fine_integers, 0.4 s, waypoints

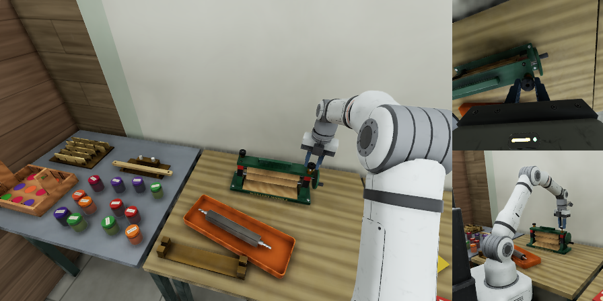R 658 150 193, -1 0 -100, 1 -100 0, 28. Camera 0 188 728, 69 34 -63, 44 -90 0
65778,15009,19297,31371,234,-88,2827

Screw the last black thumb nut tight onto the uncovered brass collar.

65770,15002,18169,31358,213,-79,1812
